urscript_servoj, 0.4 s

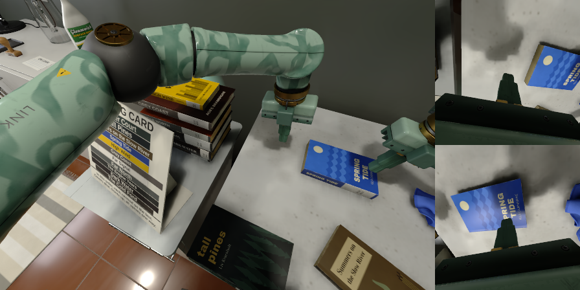R joints 71 67 -47 113 125 -115 95, 501 -327 827, 5 17 -98, -28 -94 -18, 0. L joints 114 -9 -103 59 135 -88 74, 563 -117 827, -5 -17 -98, -27 -95 17, 0. Torso joints 164. Base. Head 9 52. Camera 225 11 1188, 61 9 -78, 15 -99 0
servoj([1.2432, 1.1684, -0.8280, 1.9666, 2.1770, -2.0130, 1.6631]) # right
rq_move(255) # right
servoj([1.9888, -0.1504, -1.7947, 1.0278, 2.3647, -1.5413, 1.2939]) # left
rq_move(255) # left
set_torso([0.164])
set_base([0.000, 0.000, 0.0000])
set_head([0.1500, 0.9002])

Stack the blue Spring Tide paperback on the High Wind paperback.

servoj([1.1862, 1.1979, -0.8109, 1.9660, 2.1336, -1.9568, 1.5989]) # right
servoj([1.9585, -0.1819, -1.8034, 0.9990, 2.3314, -1.5121, 1.2865]) # left
set_base([0.000, 0.000, 0.0003])
